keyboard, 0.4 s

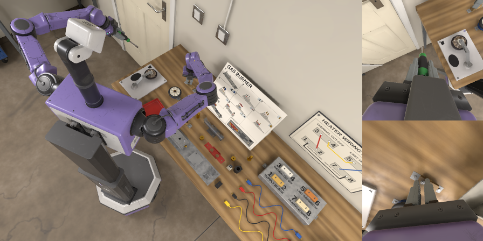R 132 1215 892, 0 100 0, 99 0 -14, 15. L -285 1039 1079, 54 82 20, 12 16 -98, 25. Base. Camera 1250, 6 89 45, 100 -7 0

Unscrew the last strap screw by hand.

R> a42 r44 s5 e14 L> x16
